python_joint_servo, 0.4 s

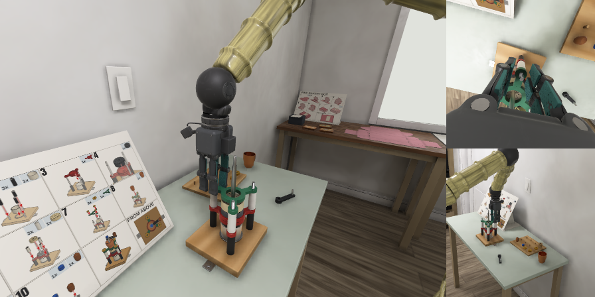R joints 117 26 31 95 -61 -46 76, 791 -212 158, 1 0 -100, -53 -85 0, 30. Torso joints 752. Base. Camera 769 244 423, 0 -94 -35, -100 -1 3
arm.servo_j([2.048, 0.457, 0.537, 1.658, -1.071, -0.801, 1.330])
arm.gripper.move(0.030)
torso.move(0.752)
base.move(0.000, 0.000, 0.000)

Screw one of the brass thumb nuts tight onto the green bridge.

arm.servo_j([2.056, 0.461, 0.537, 1.661, -1.066, -0.806, 1.325])
arm.gripper.move(0.031)
